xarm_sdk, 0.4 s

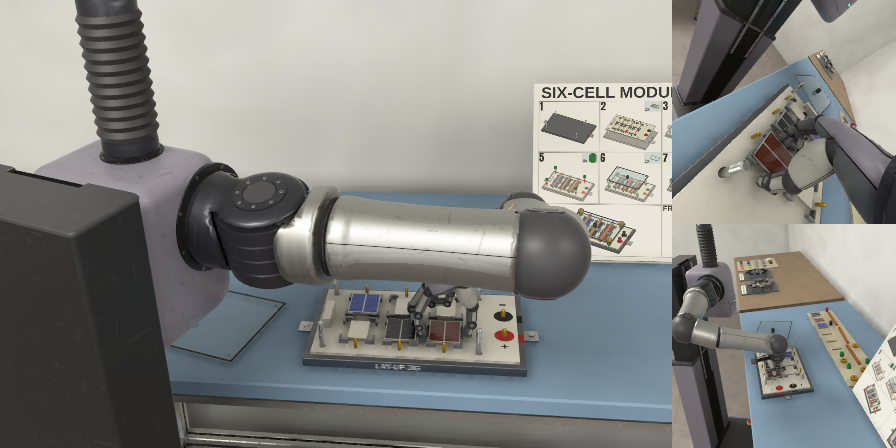R 350 -249 32, -1 2 -100, -34 94 2, 50, tips 13 8 104, 20 70 105, 6 71 105, -8 34 54. Base. Camera -557 -611 694, 77 45 -45, 48 -87 -5
arm.set_servo_cartesian([349.6, -248.5, 32.4, 178.6, -0.2, -159.8])
arm.set_gripper_position(530)
arm.move_thumb(12.7, 7.6, 104.3)
arm.move_index(19.8, 70.1, 105.2)
arm.move_middle(5.8, 70.7, 105.3)
arm.move_ring(-8.1, 33.6, 54.2)
base.move(0.0, 0.0, 0.0)

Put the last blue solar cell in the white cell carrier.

arm.set_servo_cartesian([350.3, -246.7, 59.5, 178.6, -0.2, -159.8])
arm.set_gripper_position(524)
arm.move_thumb(12.7, 8.6, 104.3)
arm.move_index(19.9, 70.3, 105.3)
arm.move_middle(5.7, 70.9, 105.3)
arm.move_ring(-8.2, 33.6, 54.3)
base.move(-0.1, -0.1, 0.0)
